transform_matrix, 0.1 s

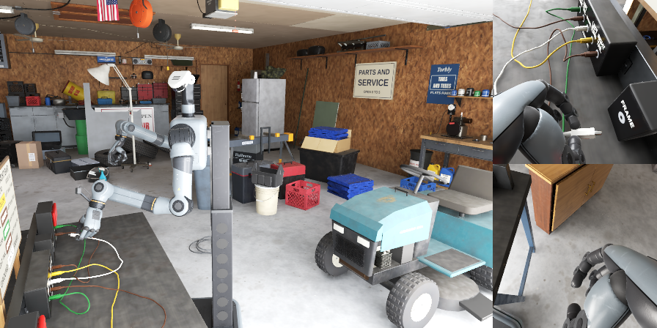R 471 -256 1126, -41 21 -89, 91 -1 -42, 11, tips 17 27 107, 26 65 109, 6 44 75, -13 40 67. L 495 365 959, 64 -4 -76, 43 -81 40, 1, tips 17 -33 108, 25 -55 110, 6 -45 64, -14 -43 56. Base. Camera -84 1728 1597, -9 -97 -24, -100 9 1
right matrix: 0.097 0.905 -0.414 0.471 0.977 -0.008 0.211 -0.256 0.188 -0.425 -0.886 1.126; gripper: 0.011; thumb: 0.017 0.027 0.107; index: 0.026 0.065 0.109; middle: 0.006 0.044 0.075; ring: -0.013 0.040 0.067
left matrix: 0.634 0.429 0.644 0.495 0.586 -0.809 -0.039 0.365 0.504 0.402 -0.764 0.959; gripper: 0.001; thumb: 0.017 -0.033 0.108; index: 0.025 -0.055 0.110; middle: 0.006 -0.045 0.064; ring: -0.014 -0.043 0.056
base: 0.000 0.000 0.000

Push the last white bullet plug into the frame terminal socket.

right matrix: 0.097 0.905 -0.414 0.471 0.977 -0.008 0.211 -0.256 0.188 -0.425 -0.885 1.126; thumb: 0.016 0.027 0.107; ring: -0.013 0.040 0.066
left matrix: 0.554 0.527 0.644 0.506 0.675 -0.738 0.023 0.384 0.488 0.422 -0.764 0.938; gripper: 0.000; thumb: 0.019 -0.038 0.106; index: 0.025 -0.050 0.107; middle: 0.006 -0.044 0.064; ring: -0.013 -0.042 0.056
